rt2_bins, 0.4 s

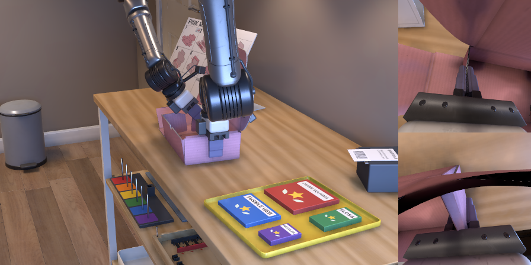R 194 97 29, 0 0 -100, -7 -100 0, 10. L 233 317 63, 64 -3 -77, -4 -100 0, 2. Base. Camera -397 -1339 645, 34 88 -34, 93 -36 -1

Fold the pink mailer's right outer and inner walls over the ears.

0 128 129 124 128 128 129 163 128 128 128 128 128 128 255 128 128 128
